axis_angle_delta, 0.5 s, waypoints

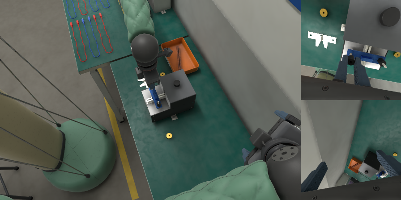R 898 -269 329, 22 56 -80, -61 -56 -56, 110. L 627 27 135, 0 0 -100, 27 -96 0, 15. Base. Camera 666 -416 836, -6 47 -88, 99 -6 -10

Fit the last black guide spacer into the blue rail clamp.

right position: 0.0 0.0 0.0
left position: 0.0 0.0 -1.3; gripper: 0.0
base: 0.0 0.0 0.0
